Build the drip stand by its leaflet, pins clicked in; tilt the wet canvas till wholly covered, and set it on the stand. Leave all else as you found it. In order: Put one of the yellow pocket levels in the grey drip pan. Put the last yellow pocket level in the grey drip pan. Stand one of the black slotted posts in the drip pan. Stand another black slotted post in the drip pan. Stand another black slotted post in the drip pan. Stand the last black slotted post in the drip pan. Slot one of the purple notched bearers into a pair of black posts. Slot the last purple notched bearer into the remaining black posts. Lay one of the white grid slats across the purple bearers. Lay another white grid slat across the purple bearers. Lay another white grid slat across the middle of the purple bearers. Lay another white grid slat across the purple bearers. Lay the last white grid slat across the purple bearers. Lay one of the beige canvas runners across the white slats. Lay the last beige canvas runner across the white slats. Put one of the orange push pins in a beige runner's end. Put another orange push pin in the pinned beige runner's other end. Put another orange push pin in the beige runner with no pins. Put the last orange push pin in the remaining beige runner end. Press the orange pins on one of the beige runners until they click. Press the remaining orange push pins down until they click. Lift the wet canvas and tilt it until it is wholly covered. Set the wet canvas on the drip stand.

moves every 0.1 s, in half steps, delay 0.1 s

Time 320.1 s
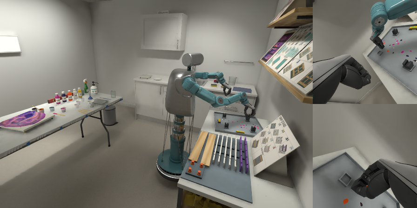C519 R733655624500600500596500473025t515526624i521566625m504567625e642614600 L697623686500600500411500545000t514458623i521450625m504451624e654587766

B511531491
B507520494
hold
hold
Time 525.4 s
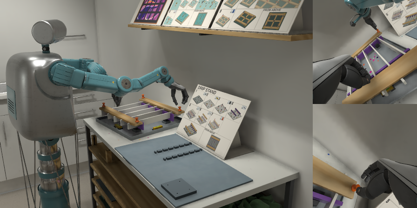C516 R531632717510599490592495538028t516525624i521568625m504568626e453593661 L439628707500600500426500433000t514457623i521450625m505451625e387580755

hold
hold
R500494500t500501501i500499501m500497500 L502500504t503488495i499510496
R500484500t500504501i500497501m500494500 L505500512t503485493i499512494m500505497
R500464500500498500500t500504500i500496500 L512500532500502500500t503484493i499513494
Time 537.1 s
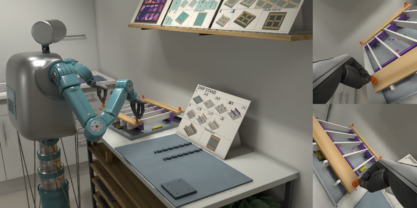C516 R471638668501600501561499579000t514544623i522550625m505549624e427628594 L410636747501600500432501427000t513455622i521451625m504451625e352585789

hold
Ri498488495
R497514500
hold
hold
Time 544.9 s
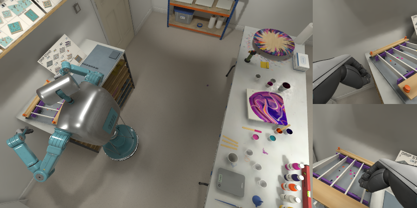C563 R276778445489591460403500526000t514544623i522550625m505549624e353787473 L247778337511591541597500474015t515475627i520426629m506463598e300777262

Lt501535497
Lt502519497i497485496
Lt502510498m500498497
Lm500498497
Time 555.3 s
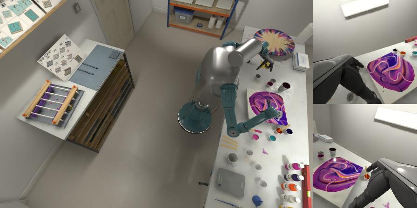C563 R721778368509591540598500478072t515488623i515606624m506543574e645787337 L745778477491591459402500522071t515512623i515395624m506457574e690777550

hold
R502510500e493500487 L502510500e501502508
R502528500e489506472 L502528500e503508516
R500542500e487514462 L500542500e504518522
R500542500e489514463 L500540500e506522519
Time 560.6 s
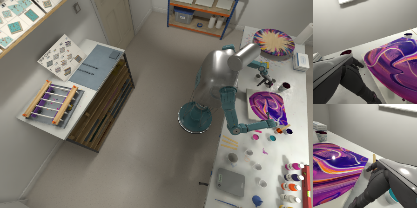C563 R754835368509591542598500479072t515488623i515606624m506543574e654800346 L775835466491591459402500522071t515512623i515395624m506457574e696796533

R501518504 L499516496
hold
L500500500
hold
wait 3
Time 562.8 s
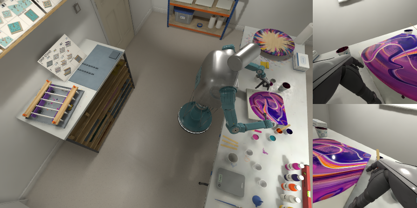C563 R754843370509591541598500479072t515488623i515606624m506543574e654802349 L775844465491591459402500522071t515512623i515395624m506457574e694799529

R501538504 L499538494
R501534506 L499534494
R502524510 L499524492
R502514512 L498512488
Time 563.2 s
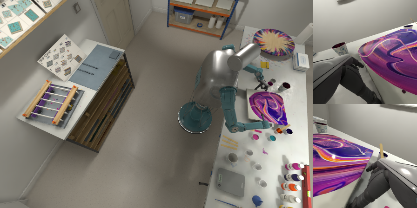C563 R754851372509591542598500479072t515488623i515606624m506543574e654803351 L775851464491591459402500522071t515512623i515395624m506457574e694800527

R505504513 L497504486
R504502511 L498502488
R504500509 L498500488
R502500512 L495500487i501499500
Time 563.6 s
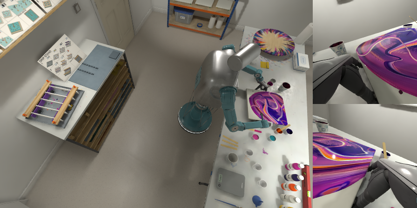C563 R755852374509591541598500479072t514488623i514605623m506543574e655804353 L774852462491591459402500522072t515512623i514395624m506457574e694801525

R502500510500500500500t501500500
Ri502500500 Li503500500
Rt503501500i503500500
Rt504501500i504501500 Lt503500500i504500500
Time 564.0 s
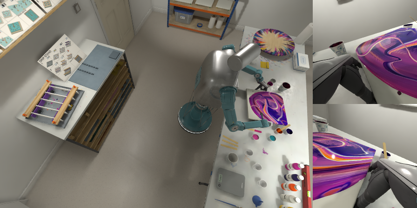C563 R755852374509591541598500478072t513488623i513605623m506543574e655804353 L774852461491591459402500521071t513512623i513395623m506457574e694801525

Ri504501500 Li504500500
R501496508t504499500i504501500 L498496490i505499500
R502486510 L498488490t503500500
R502472510t504499500i504501500 L498474490
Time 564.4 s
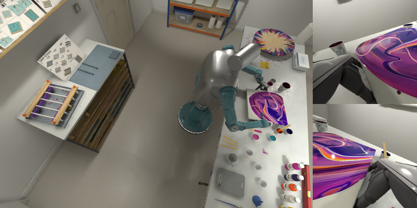C563 R755852374509591541597500478070t514489623i514605623m506543574e654804353 L774852461491591459402499521071t514512623i514395623m506457574e694801525

R502456510i505500501 L498456490t504500500i505499500
R501444508t505499499i505498501 L498442490i505500500
R502430510i505496502 L498428490i505502501
R502418510t506500499i504494502 L498418490t505500500i505503502
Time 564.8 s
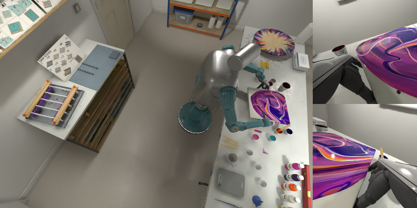C563 R755842374509591541597500477069t515489622i515604624m506543574e654803350 L774842461491591459402499521071t515512622i515396623m506457574e695799528

R502410510t502502501i504492503 L498410488i505505502
R500406508t500504501 L497404486t506501499i505506502
R500402508t503504501i504493502 L495400487t503501499i504507502
R500398508t501503500i505495501 L495396487t503503499i504506502
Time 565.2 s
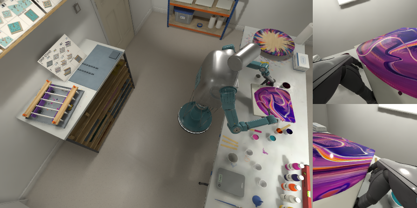C563 R755824373510591541597500477065t515491623i515599625m506543574e657799347 L774824461491591459402500521073t516516620i516400625m506457574e698795530

R500394508t505503501i505496501 L497394484t504500500i504506502
R499398506500496500500t501503501i505498501 L497398484t506500500i503506502
R500406508t504503501 L495406485t505499500
R500418508t501502500 L493418485i503506502e534466496
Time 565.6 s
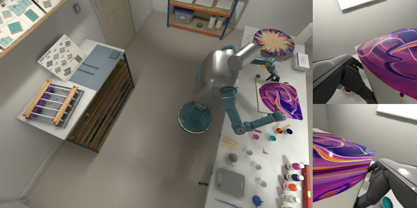C563 R755804372509591541597501476063t515493623i515598625m506543574e663793343 L774804460491591459402500520074t516519619i516403626m506457574e705790530

R500430508t504502500i505497501 L493430485t504498501
R500446508t506501500 L495446487t504497501i504505501
R498460511t506500500i505497501 L495460487t503497501
R498474513t505500500 L494472489t502501500i504503501
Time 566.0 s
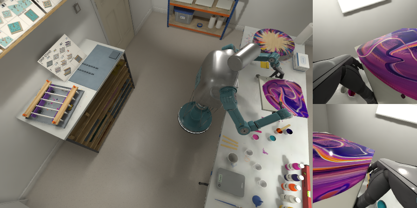C563 R754792372509591541597501477061t516494623i516597626m506543574e667789342 L774793460491591459402500520074t515519618i515405626m506457574e709785530

R500484512 Lt503498501i504502501
Ri505497501
Ri504497501 L496496489t503498501
Rt504499500 Li504502500
Ri504497501
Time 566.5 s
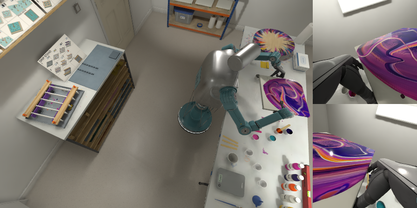C563 R755791372509591541597501477060t516494623i516596626m506543574e667788342 L774792460491591459402500520074t514520618i515404626m506457574e710784530

Lt504497502
Ri504497501
hold
Lt504498501i505502501
hold
L496498489498504500500i504503502
R500492512498496502500 L496500489496504503500
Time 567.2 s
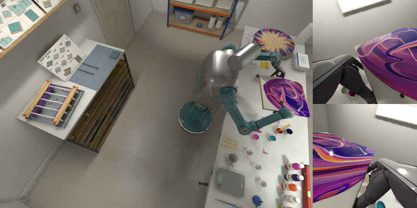C563 R755791372510591541597500476061t516493623i516596626m506543574e667788342 L774792460490590459402499521073t514519619i516404626m506457574e710784530

R500486512495496507500 L494504489495504505500i504505502
R501480514492496512500 L494508489494504509500i504505501
R503474514491496516500 L493514487490504514500
R503468514487496519500i503497501 L493518487487504517500i505503501
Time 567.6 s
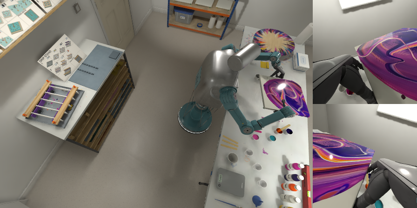C563 R754788372502593537597507476061t516493623i516595626m506543574e672784342 L774794459484588455402493521073t515519619i515405626m506457574e709785529

R505464515486496521500 L491522485484504521500i505503501
R508462519484496525500 L491524485482504524500
R510460519483496528500i504498501e559430519 L489524484480504524500i505503501
R510458520483496528500t504500500e554420518 L489524484480504524500
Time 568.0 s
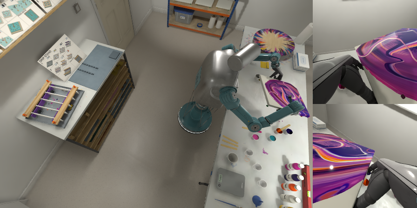C563 R755781372486595527595521475061t515493623i515596626m506543574e683772345 L773800459470578445405478522073t515518619i516405626m506457574e708787528

R512460520482496526500e548418519 L486522482482504524500i505502501
R512464520484496523500e543420522 L486518482484504521500
R512472520486496521500e535430526 L486514482485504519500i505501501
R510476519489496518500t504499500i504498501e530442527 L488508482487502515500i505501501
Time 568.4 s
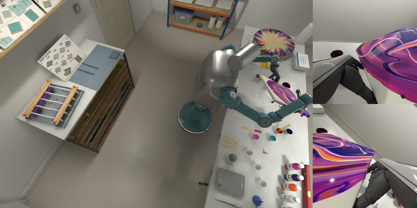C563 R757774374470594516590533472061t515493623i515596626m506543574e691756348 L770805457457565438410465525073t515518619i516403626m506457574e707789525

R507482517492496514500e523456524 L489504484488502510500i505500500
R505488515494496509500i504498500e516466519 L491502485491504508500i505499500
R503494514495496507500i504497501e509478515 L493496487494504503500
R500498512i504499500 Li504498500
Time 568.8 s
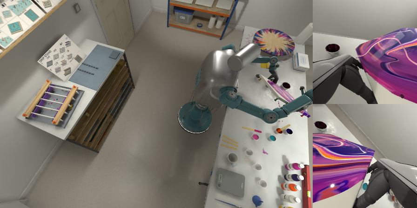C563 R758771374463592511587539470062t516493623i515596626m506543574e694749351 L769806456452558434413459528073t514517619i516401626m506457574e707790524

hold
L498490488i504500500
hold
Ri504499501 Li504501500
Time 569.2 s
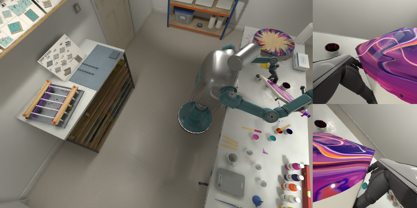C563 R758771374463592511587539470061t516494623i515597625m506543574e695749352 L769807456452558434413459528072t514516620i516401625m506457574e707790524

Ri505498501 Li504500500
hold
Ri504497501 Li504500501
Ri504497501 Li504501501
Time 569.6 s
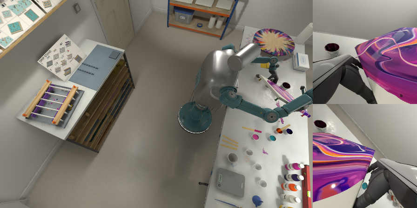C563 R758771374463592511587539470061t516494623i516596626m506543574e695749352 L768807456452558434413459528072t514516620i515401625m506457574e707790524

Li504502501
Ri504497501 Li504503501
hold
Ri504496501
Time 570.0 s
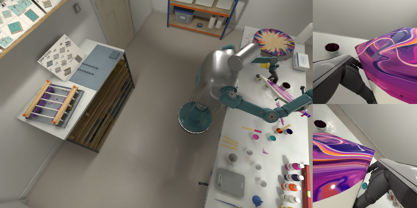C563 R758771374463592511587539470061t516493623i516596626m506543574e695749352 L769807456452558434413459528072t514517619i515402626m506457574e707790524

hold
Ri503496501 Li505503501
hold
hold
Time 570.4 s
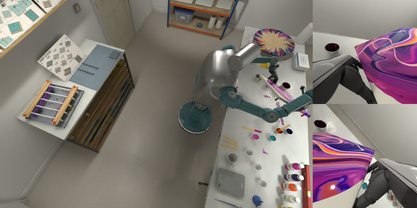C563 R758771374463592511587539470061t516493623i516595626m506543574e695749352 L769807456452558434413459528072t514517619i516403626m506457574e707790524

hold
hold
hold
hold
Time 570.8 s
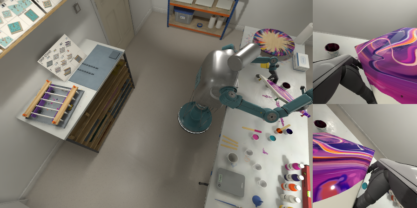C563 R758771374463592511587539470061t516493623i516595626m506543574e695749352 L769807456452558434413459527072t514517619i516403626m506457574e707790524

Li505503501
hold
Li504503501
hold
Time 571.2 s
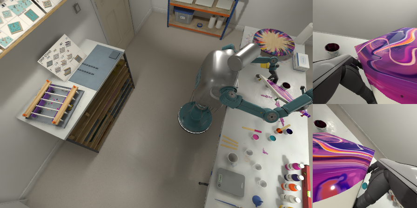C563 R758771374463592511587539470061t516493623i516595626m506543574e695749352 L769807456452558434413459527072t514517619i516404626m506457574e707790524

hold
hold
hold
Ri503496501 Li505503501
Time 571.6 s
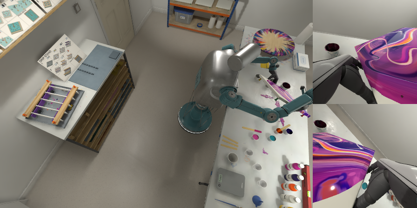C563 R758771374463592511587539470061t516493623i516595626m506543574e695749352 L769807456452558434413459527072t514517619i515404626m506457574e707790524

hold
hold
hold
Li504503501
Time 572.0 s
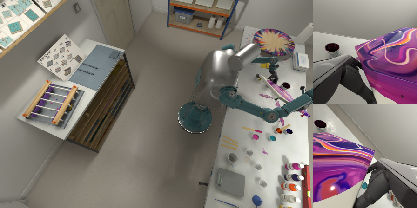C563 R758771374463592511587539470061t516492623i515594626m506543574e695749352 L769807456452558434413459527072t514518619i516404626m506457574e707790524

hold
hold
Ri504497501 Li505504501
hold
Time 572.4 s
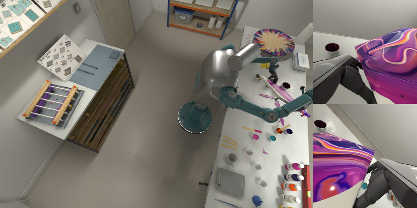C563 R758771374463592511587539470061t516492623i515594626m506543574e695749352 L769807456452558434413459527072t514518619i516404626m506457574e707790524

hold
hold
hold
Ri504497501
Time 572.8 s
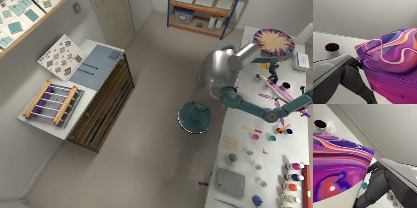C563 R758771374463592511587539470061t516492623i516594626m506543574e695749352 L769807456452558434413459527072t514518619i516405626m506457574e707790524

hold
hold
Ri504497501 Li504503501
hold
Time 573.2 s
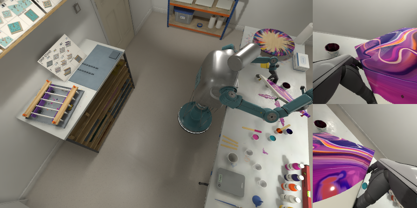C563 R758771374463592511587539470061t516492623i516595626m506543574e695749352 L769807456452558434413459527072t514518619i516405626m506457574e707790524

Ri504498501 L498490488497502496500
R498502513499496496500 L498492488495502493500
R496500513499494492500e493500485 L500494488493500487500
R492500514495492487500e487498474 L499496486492498481500
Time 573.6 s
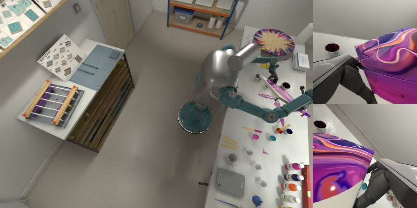C563 R758770374466593510589536470062t516492623i516596626m506543574e694749350 L769807456454559433411462527072t514518619i515405626m506457574e706791525

R490500514492492481500i504498501e482498467 L501500484492498477500
R488500514492490477500e477504464 L503504483489496472500i505504501
R487502515491488473500e475512464 L503506483486496468500
R487502515490488469500i504498500 L505506483485494464500
